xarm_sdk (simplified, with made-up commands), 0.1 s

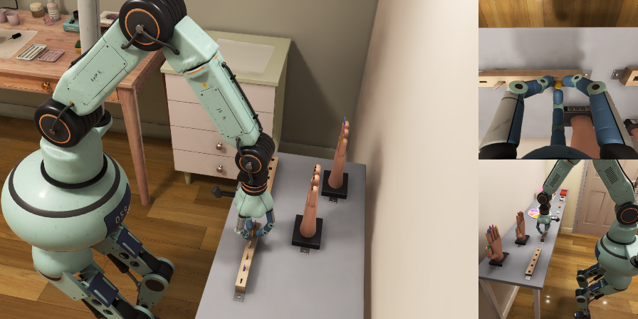R 432 -23 50, 0 0 -100, 47 88 0, 18, tips 0 -17 147, 15 9 147, -15 8 147. Base. Camera 588 -789 938, -19 74 -64, 97 25 1
arm.set_servo_cartesian([431.5, -23.5, 49.6, 179.9, -0.2, 152.1])
arm.set_gripper_position(110)
arm.move_thumb(0.0, -17.2, 146.7)
arm.move_index(14.7, 8.6, 146.8)
arm.move_middle(-15.2, 8.4, 146.7)
base.move(0.0, 0.0, 0.0)

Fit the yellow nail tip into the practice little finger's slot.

arm.set_servo_cartesian([431.6, -23.5, 47.5, 179.9, -0.1, 152.1])
arm.move_thumb(0.0, -16.5, 146.6)
arm.move_index(14.8, 8.6, 146.7)
arm.move_middle(-14.6, 8.4, 146.7)
base.move(-0.1, 0.0, 0.0)
